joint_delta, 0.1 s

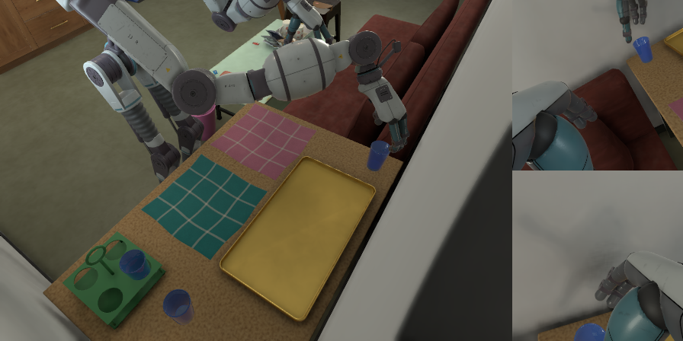R joints 64 2 -39 68 -4 -86 85, 907 5 149, 18 18 -97, 68 -73 0, 85, tips 22 5 153, 30 111 155, 6 111 155. L joints 23 28 -7 134 20 -97 24, 550 241 197, 0 0 -100, -100 0 0, 119, tips 21 14 152, 30 -130 154, 6 -130 154. Torso joints 525. Base. Camera 898 -771 811, -31 56 -77, 89 46 -2

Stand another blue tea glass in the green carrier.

R495501499498496511505498t500503500i500500500m500498500 B500500500
